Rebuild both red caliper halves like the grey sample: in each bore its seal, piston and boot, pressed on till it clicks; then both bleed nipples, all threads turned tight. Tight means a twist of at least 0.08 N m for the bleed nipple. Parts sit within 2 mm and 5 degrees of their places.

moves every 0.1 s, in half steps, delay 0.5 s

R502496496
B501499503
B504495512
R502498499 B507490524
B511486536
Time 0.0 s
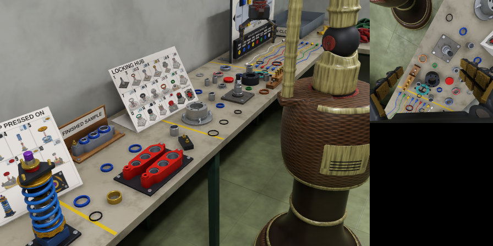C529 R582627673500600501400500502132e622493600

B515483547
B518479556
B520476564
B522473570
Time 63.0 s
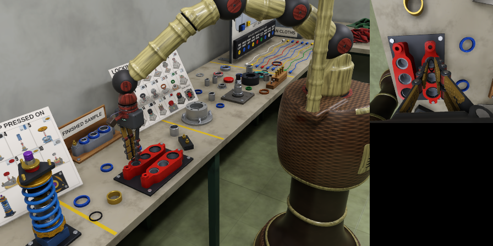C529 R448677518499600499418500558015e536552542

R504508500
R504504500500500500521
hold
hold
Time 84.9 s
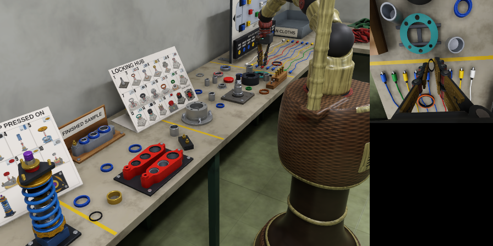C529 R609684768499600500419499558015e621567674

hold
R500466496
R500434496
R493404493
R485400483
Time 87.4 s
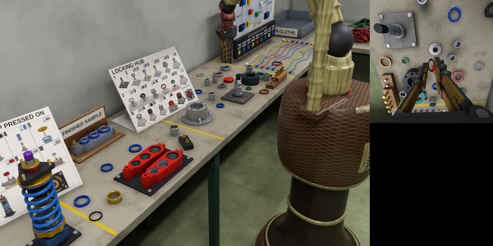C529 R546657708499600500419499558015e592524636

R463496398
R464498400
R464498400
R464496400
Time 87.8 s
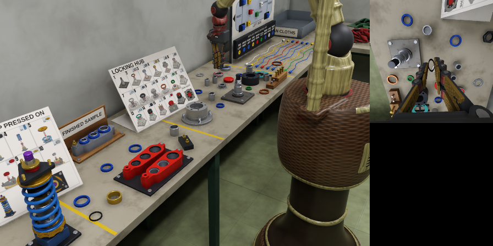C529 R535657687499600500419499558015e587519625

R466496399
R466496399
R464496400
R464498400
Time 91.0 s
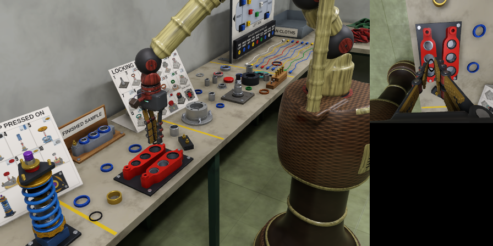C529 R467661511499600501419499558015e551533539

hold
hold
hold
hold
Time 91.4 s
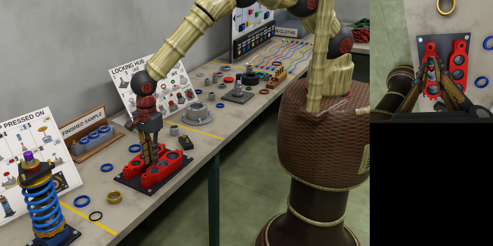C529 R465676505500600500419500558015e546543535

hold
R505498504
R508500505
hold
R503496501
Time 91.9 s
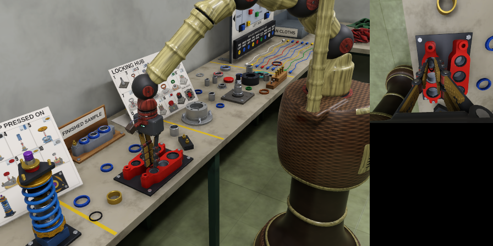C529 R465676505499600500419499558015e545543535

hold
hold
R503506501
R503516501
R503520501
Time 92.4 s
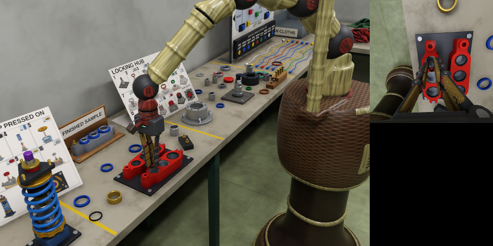C529 R465677506499600500419499558015e546543536

R502514499
R503508498
R504502500500500500521
hold
hold
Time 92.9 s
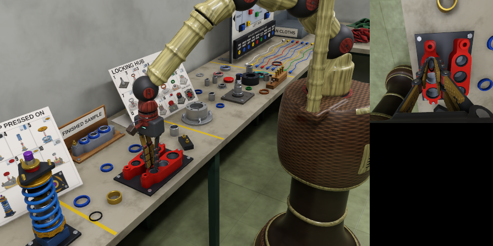C529 R465679506499600500419499558015e544545535

hold
hold
hold
hold
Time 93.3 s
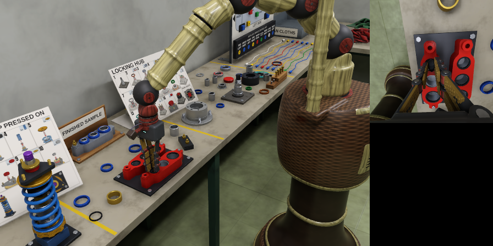C529 R465682506499600500419499558015e544547535

hold
hold
R502490499
R502486499
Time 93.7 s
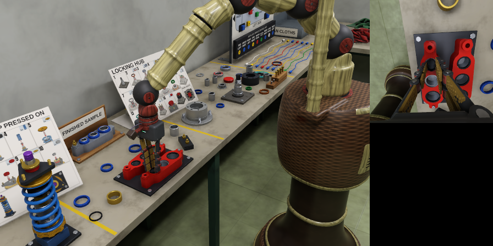C529 R465682506499600500419499558030e544546535

hold
hold
hold
R502496499500500500484
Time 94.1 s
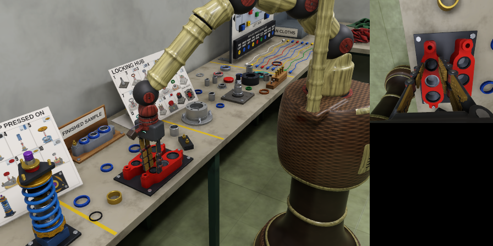C529 R465681506499600500419499558037e544546535

Re487500494
hold
hold
hold
hold
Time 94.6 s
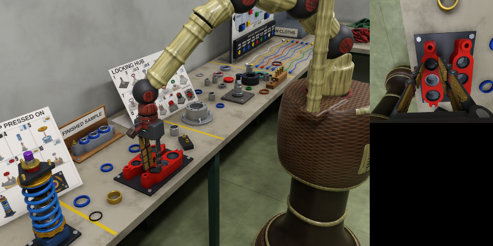C529 R465681506499600500419500558037e544546535

hold
hold
R504500500
R504504500
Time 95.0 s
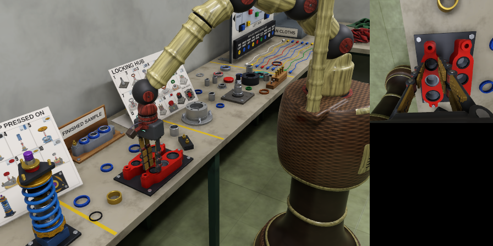C529 R465681506499600500419500558027e544545535

R503508501
R503512501
R503518501
R503524501
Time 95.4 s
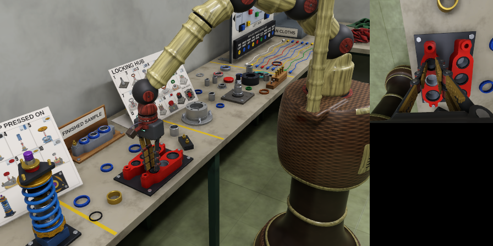C529 R465681506499600500419500558021e544545535

R503526501
R503524501
R503516501500500500504
R503500501
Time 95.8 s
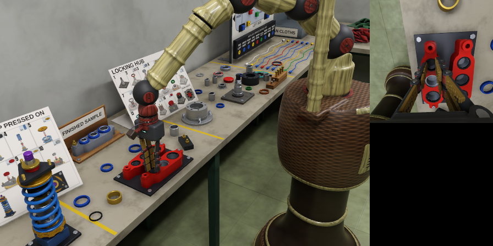C529 R465682506499600500419499558021e543546535

R503476501501500502527
R504446500
R507438500
R508462502498500501500
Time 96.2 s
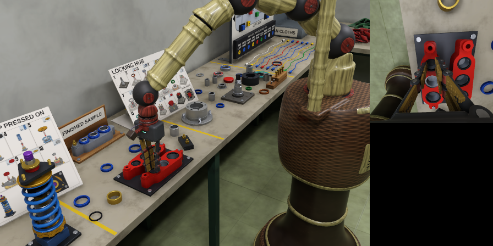C529 R465682506500600500419500558021e542548535

R506490501
hold
hold
hold
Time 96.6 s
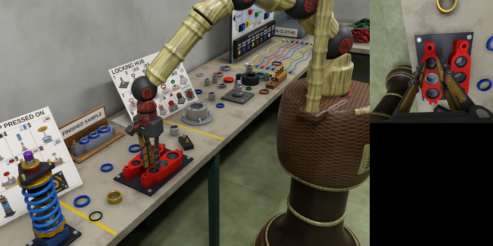C529 R465674506499600500419499558034e546541535

hold
hold
hold
R507486526500500500507
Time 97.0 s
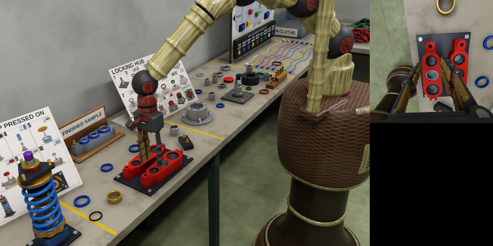C529 R465674506499600500419499558048e546541536

R513476555
R517478581
R520488598
R522494604
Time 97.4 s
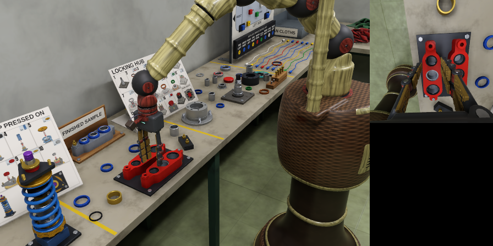C529 R465673506499600500419499558048e546541536

R521496602
R521496602
R521496602
R522496604
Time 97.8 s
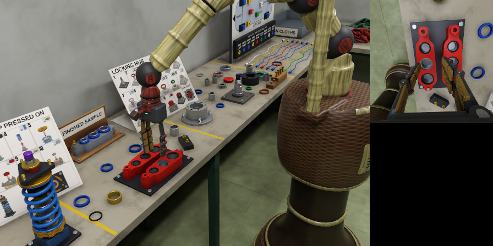C529 R468670522499600499419499558055e548534545

R522496604
R522496604
R521496602
R521500602
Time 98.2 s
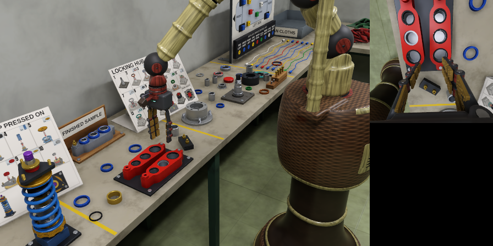C529 R472670545499600499419500558055e550529557

R520508598
R516520579
R513530555
R508526528
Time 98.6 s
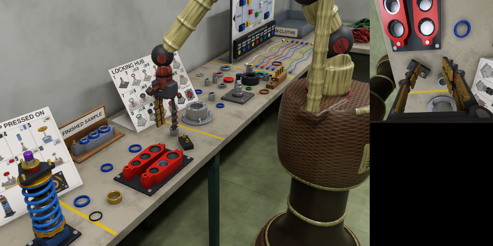C529 R477670568499600499419500558055e553526568

R504516510
hold
hold
hold
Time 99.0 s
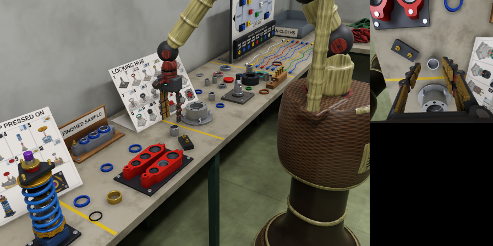C529 R480675585499600499419500558055e552528578

hold
R503522498
R505542497
R505538497
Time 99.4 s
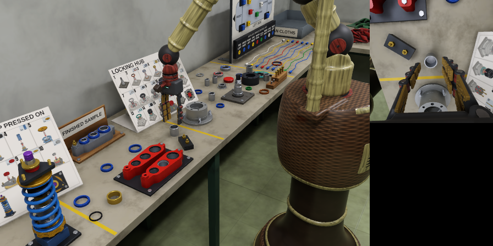C529 R480677587499600500419499558055e551530578

R502518499
hold
hold
hold
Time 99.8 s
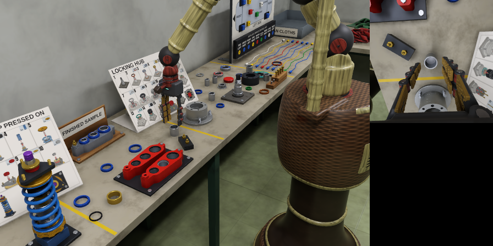C529 R480683586499600500419500558055e549533579

R503498501500500500476
hold
hold
hold
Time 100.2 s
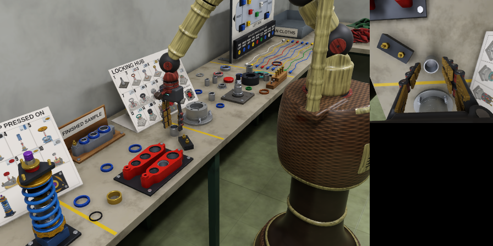C529 R480685586499600500419499558055e548535579

hold
hold
hold
hold
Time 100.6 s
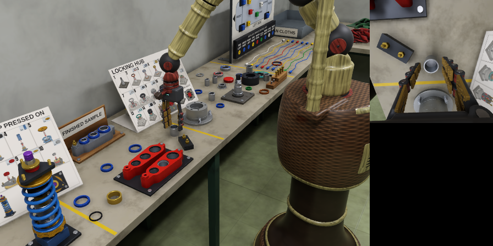C529 R480685586499600500419500558054e548535579

hold
hold
R502494499500500500490
R502484499
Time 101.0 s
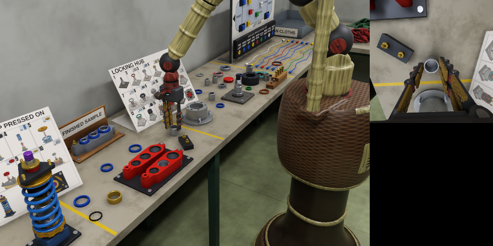C529 R480685586499600500419500558039e548535579

R503470501
R504450500
R504440500
R502456499
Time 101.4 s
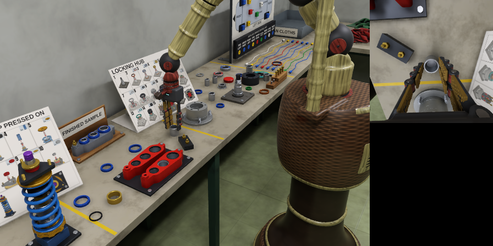C529 R480685586499600500419500558038e548535579

hold
hold
hold
Re489498502
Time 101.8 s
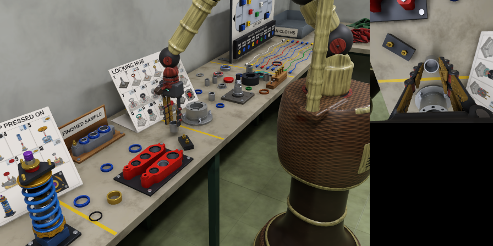C529 R481677586499600500419499558038e552529578

hold
hold
hold
R500468493
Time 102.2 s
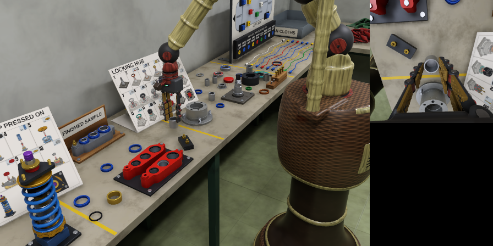C529 R480676586500600500419500558038e552529578

R497444483
R486434459
R480446433
R469466416
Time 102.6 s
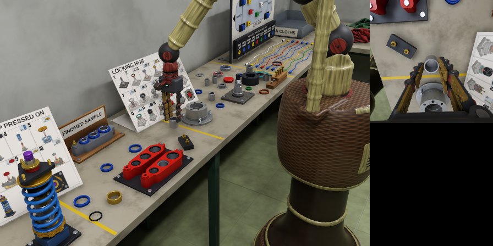C529 R480675586499600500419500558038e552528578

R468486410
R469496408
R469494408
R471498407
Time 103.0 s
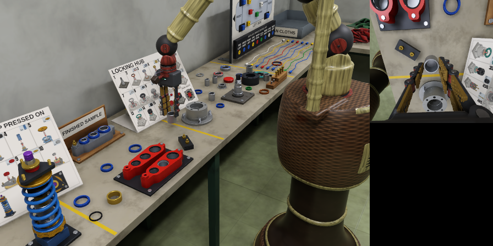C529 R477664578499600500419499558038e555523573

R471506412
R477520429
R484530451
R494524475
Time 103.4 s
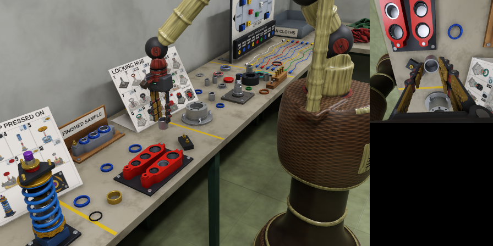C529 R470663558500600500419500558038e551526563

R500510493
R503500501
hold
hold
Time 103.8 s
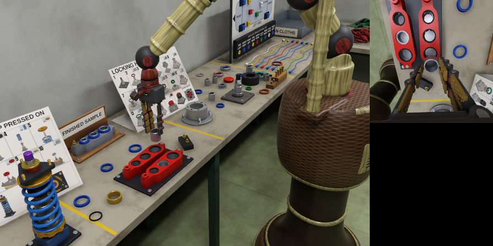C529 R464668542500600500419500558038e547533555

hold
R502506499
R503516501
R503518501
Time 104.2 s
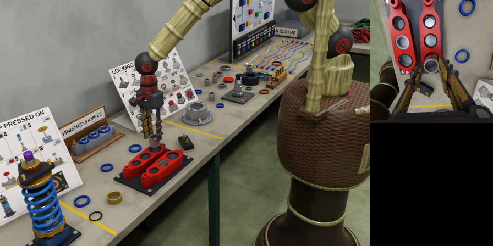C529 R464670541499600500419500558038e546534554

R503512501499496503500
R504506500499484503500
R504502500500470500500
R503500501500464500500
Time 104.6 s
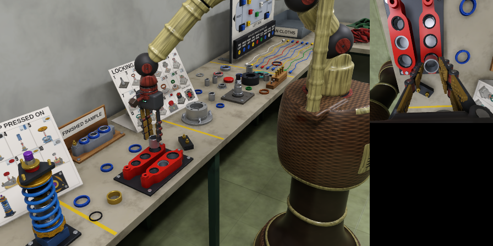C529 R464672541500600500419500558038e545536554

R503502501500464500500
R503502501500464500500
R503502501500464500500
R504502500500462500500
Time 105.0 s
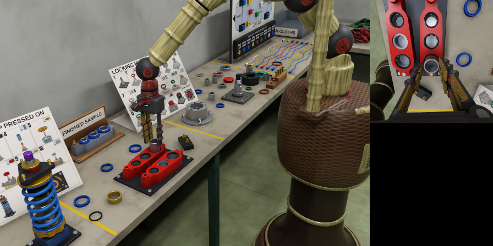C529 R463675541499600499412499548038e544537554

R503504501501468502500
R503508501500494500500
R503512501500522500500
R503514501500536500500
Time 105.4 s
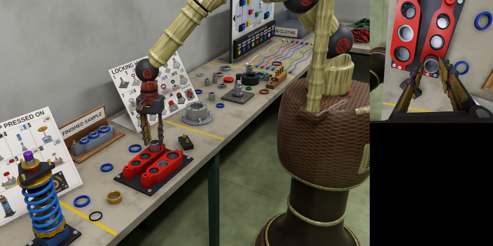C529 R463676541499600499403499523038e544538554

R503516501500538500500
R503518501500538500500
R504518500500538500500
R504516500501538502500
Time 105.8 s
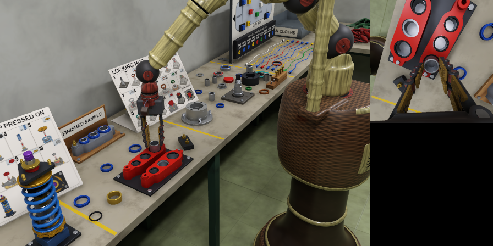C529 R463678541499600499401499517038e543539554

R504518500501536502500
R503520501500522500500
hold
hold
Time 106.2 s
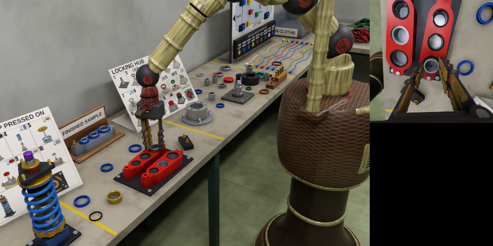C529 R463681541499600499410500544038e542541554

R503506501
R504498500500502500514
R504496500
hold
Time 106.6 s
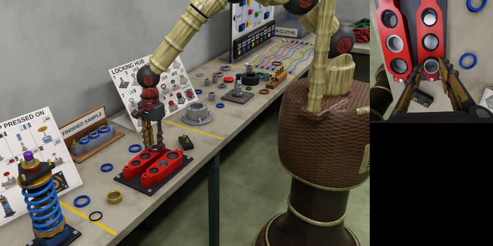C529 R463682541499600499418499557038e541542554

hold
hold
hold
R503492501
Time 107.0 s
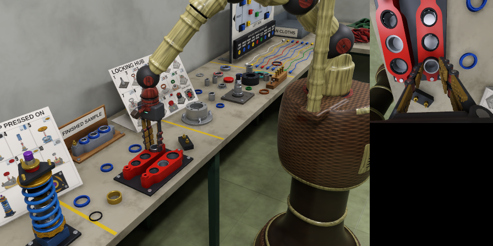C529 R463682541499600500418499558039e542542554

R503480501
R503462501500500500496
R503442501
R505428504500502500500
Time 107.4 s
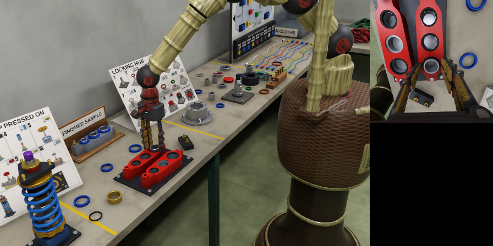C529 R464682541499600499419499558052e542541554

R513418520500504500500
R524416542500506500500
R535434568
R545464588499504498500
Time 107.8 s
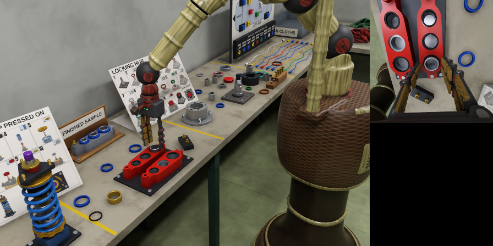C529 R464675541499600499419499558052e544537554

R548486597501506497500
R547494598502506499500
R548498597
R551498598502504499500
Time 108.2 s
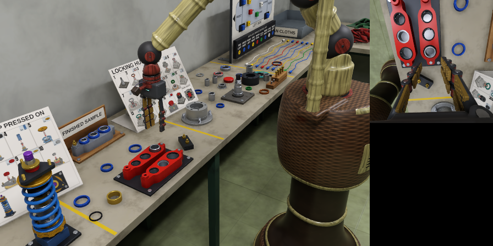C529 R468659550498600499421499561048e553525559

R548496597502506499500
R548496597
R551496598500504500500
R549496599500506500500
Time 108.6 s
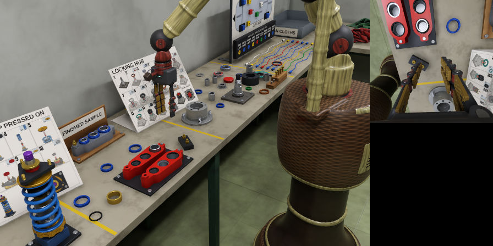C529 R478658571499600499423500563048e559519570

R548496597502506499500
R548496597502504499500
R548496597502504499500
R548498597502504499500
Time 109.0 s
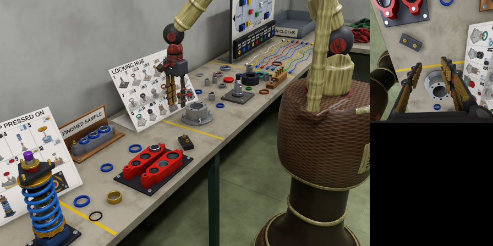C529 R488658593499600499425500566048e565516580

R548498597503504501500
R548496597503506501500
R548496597502506499500
R548496597502504499500
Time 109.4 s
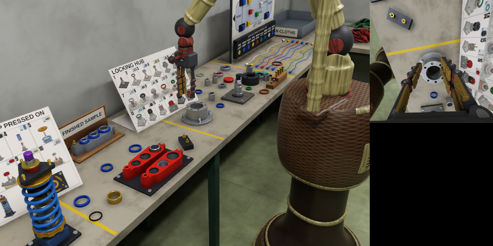C529 R499658614499600499428500569048e570514591

R548496597502504499500
R548496597502506499500
R548502597502506499500
R547514595502504499500
